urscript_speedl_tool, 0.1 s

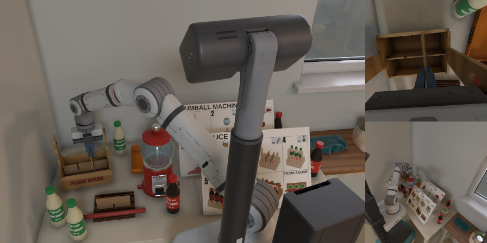R -355 812 1014, 0 100 0, 96 0 27, 3. Base. Camera 943, 1 54 84, 100 -1 0

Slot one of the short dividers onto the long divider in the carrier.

speedl(in_tool([0.001, 0.000, 0.006, 0.00, 0.04, 0.01]), a=5)
rq_move(255)
set_base([0.000, 0.000, 0.00])
